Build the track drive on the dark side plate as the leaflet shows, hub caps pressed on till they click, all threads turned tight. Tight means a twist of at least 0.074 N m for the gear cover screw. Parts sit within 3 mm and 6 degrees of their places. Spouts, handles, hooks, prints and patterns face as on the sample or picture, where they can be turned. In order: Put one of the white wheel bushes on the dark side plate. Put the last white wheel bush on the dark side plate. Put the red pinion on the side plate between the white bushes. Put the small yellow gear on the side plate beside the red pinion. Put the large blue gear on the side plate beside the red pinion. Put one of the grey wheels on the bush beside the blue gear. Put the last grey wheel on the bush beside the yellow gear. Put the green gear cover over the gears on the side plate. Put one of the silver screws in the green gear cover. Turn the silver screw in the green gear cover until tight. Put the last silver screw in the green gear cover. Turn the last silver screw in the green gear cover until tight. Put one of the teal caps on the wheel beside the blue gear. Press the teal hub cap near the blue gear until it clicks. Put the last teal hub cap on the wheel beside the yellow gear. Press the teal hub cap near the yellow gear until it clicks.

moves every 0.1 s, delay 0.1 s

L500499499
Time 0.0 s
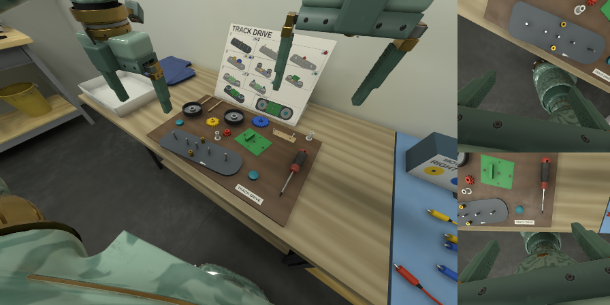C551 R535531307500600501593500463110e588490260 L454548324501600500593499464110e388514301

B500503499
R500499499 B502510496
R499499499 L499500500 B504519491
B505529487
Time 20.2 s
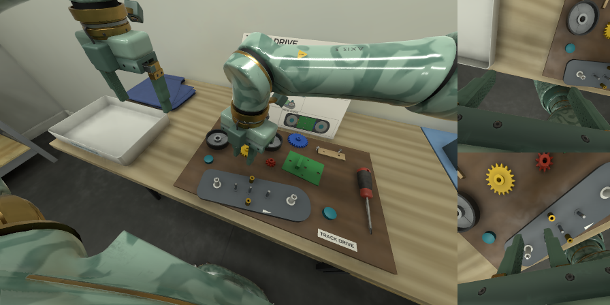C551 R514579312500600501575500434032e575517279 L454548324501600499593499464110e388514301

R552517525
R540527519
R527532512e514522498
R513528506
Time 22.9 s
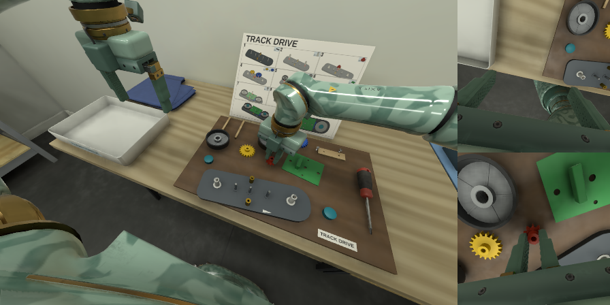C551 R535595322500600501575501434016e589527276 L454548324501600499593499464110e388514301

R472472462
R466486454
R467497455
R472503462
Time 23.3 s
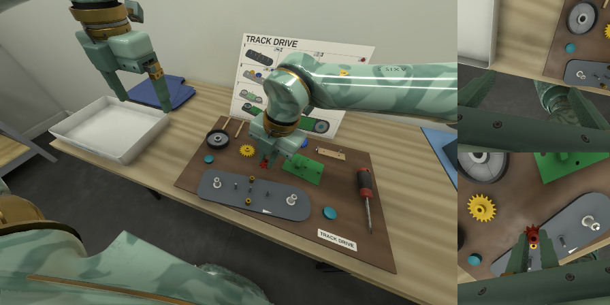C551 R524584308500600501575501434016e588520275 L454548324501600499593499464110e388514301

R480507474499500500500
R488508485
R495506493
hold
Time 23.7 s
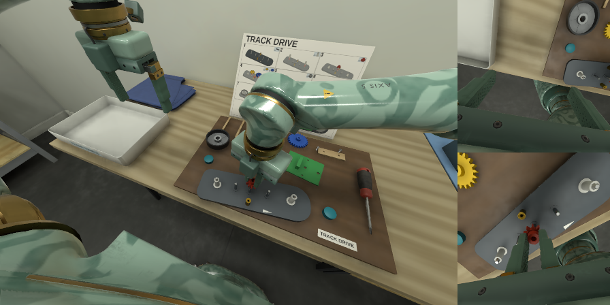C551 R516586297501600501575500434016e584521277 L454548324501600499593499464110e388514301

hold
R500499500
hold
R500502500
R501504500e500507501
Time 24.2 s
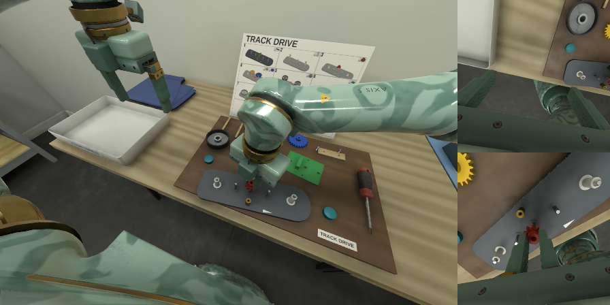C551 R515587296500600500575500434016e584522277 L454548324501600499593499464110e388514301

R501505500
R500504499
R500505499
R500506499
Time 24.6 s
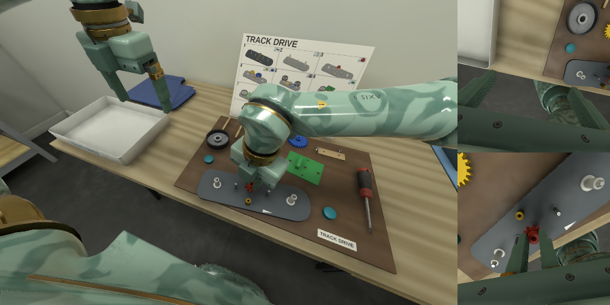C551 R516589296500600500575500434016e584524278 L454548324501600499593499464110e388514301

R500508500
R500510500
R500511499
R500511499
